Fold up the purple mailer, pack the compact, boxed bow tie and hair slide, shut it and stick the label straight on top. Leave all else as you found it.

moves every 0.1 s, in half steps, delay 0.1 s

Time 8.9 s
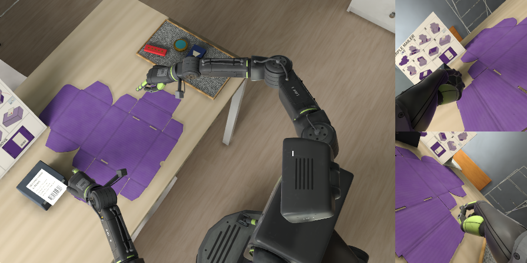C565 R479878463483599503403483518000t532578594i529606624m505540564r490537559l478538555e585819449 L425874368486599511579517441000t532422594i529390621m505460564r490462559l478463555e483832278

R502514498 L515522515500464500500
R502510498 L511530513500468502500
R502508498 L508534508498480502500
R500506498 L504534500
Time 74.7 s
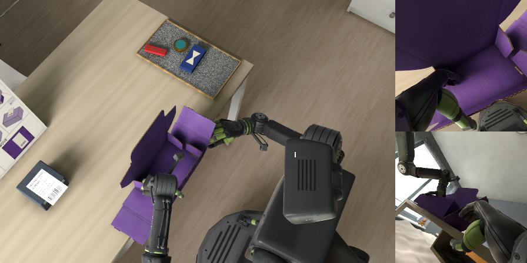C565 R530883410416537460467407483059t515509624i521582626m504585626r488585622l472587609e634869394 L492874365537593497581466453096t516516621i521396625m505394623r484396621l472399604e490843281

R479448487504462492500i500504499e475478581
R473448488504462494500i500505499m500500499
R467450486502462496500i500506500
R459458484504464494500
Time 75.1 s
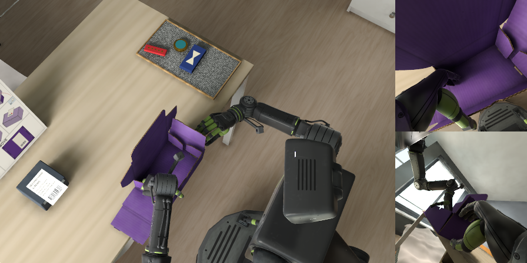C565 R526872407433543440469410471060t515509624i521583625m504585625r488585622l472587609e629864411 L492874365537593496581466453096t516516621i521396625m505394623r484396621l472399604e490843281

R453466479506468494500
R447474477511472491500
R447482475515478489500
R465494482510488493500
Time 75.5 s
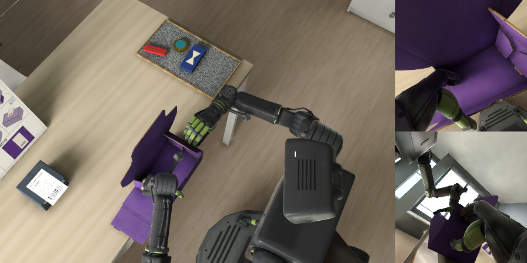C565 R516866403451550428472413459061t515509624i521586625m504585625r488585622l472587609e614861421 L492874365537593496581466453096t516516621i521396625m504394623r484396621l472399604e490843281

R486500491504496498500i500499500
Ri500498500m500501501
hold
R496500498502500498500t500506500i500495500m500496501r500495500l500495500
